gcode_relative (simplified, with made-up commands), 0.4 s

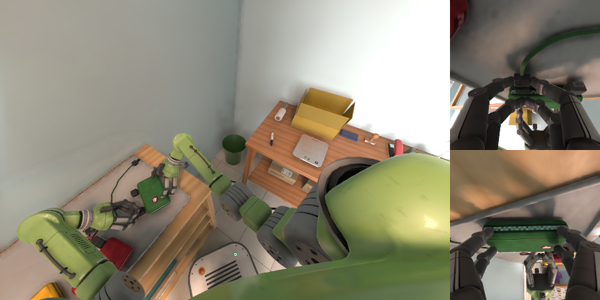R 495 137 54, -15 61 -78, -97 -24 0, 105, tips 19 -60 146, 18 61 146, -18 59 146, -18 -59 146. L 417 260 44, 14 -61 -78, 97 22 0, 21, tips 20 13 146, 18 -23 147, -18 -5 143, -18 5 143. Base. Head -22 52. Camera 103 -26 707, 57 -23 -79, -37 -93 0

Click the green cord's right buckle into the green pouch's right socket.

T1 G91 G1 X1.0 Y-6.9 Z0.5 A0.1 B0.0 C0.9 S88.5
T1 M100 (thumb) -0.3 -0.2 1.0
T1 M100 (index) 0.0 -0.8 1.1
T2 G91 G1 X-1.9 Y11.7 Z1.4 A0.0 B0.0 C0.0 S6.4
